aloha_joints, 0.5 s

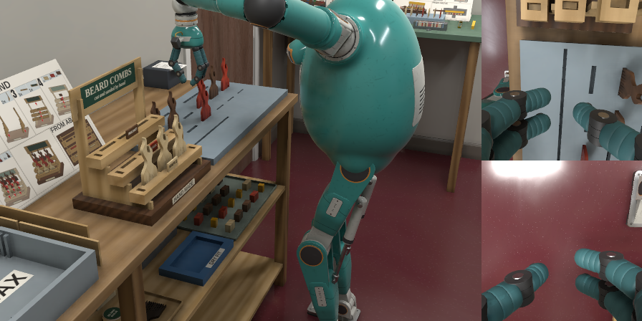R joints -3 60 -73 90 6 -31 -15, 19 -390 492, 2 -2 -100, 0 100 -2, 21, tips 0 -20 146, 12 18 146, -12 18 146. L joints 128 101 -113 113 -69 88 32, 357 397 1091, -1 0 -100, 100 1 -1, 17, tips 0 18 145, 12 -17 147, -12 -16 146. Torso joints 488. Base. Camera -377 1788 1586, 35 -83 -43, -92 -38 -1
[2.231, 1.758, -1.969, 1.971, -1.202, 1.540, 0.555, 0.14, 0.000, 0.018, 0.145, 0.012, -0.017, 0.147, -0.012, -0.016, 0.146, -0.058, 1.039, -1.282, 1.579, 0.113, -0.546, -0.259, 0.17, 0.000, -0.020, 0.146, 0.012, 0.018, 0.146, -0.012, 0.018, 0.146, 0.488, 0.000, 0.000, 0.000]

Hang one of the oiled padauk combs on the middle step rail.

[2.194, 1.453, -1.948, 2.013, -1.157, 1.350, 0.832, 0.14, 0.000, 0.018, 0.145, 0.012, -0.016, 0.147, -0.012, -0.017, 0.146, -0.058, 1.042, -1.277, 1.584, 0.108, -0.547, -0.256, 0.17, 0.000, -0.020, 0.146, 0.012, 0.018, 0.146, -0.012, 0.018, 0.146, 0.487, 0.000, 0.000, 0.000]
